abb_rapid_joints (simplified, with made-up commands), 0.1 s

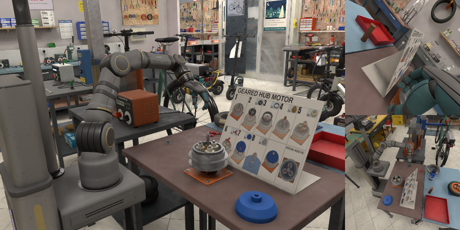R joints -41 33 -36 73 -25 83 96, 532 16 191, -1 -11 -99, 13 -99 11, 36, tips 12 15 104, 18 63 105, 3 63 105. Torso joints 466. Base. Camera -260 -860 520, 57 77 -29, 80 -60 -4
MoveAbsJ [-40.9,33.3,-35.8,72.8,-24.6,82.7,95.7], v10, fine, tool0;
g_MoveTo 35.6;
Set_thumb [12.3,14.9,104.5];
Set_index [17.8,63.4,105.4];
Set_middle [3.3,62.9,105.0];
Set_torso [466.2];
Set_base [0.0,0.0,0.0];

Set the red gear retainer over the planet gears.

MoveAbsJ [-38.9,38.3,-32.8,69.8,-24.9,73.7,90.5], v300, fine, tool0;
g_MoveTo 36.3;
Set_thumb [12.4,14.8,104.5];
Set_index [17.8,63.3,105.4];
Set_middle [3.3,62.8,104.9];
Set_base [0.0,0.1,0.0];
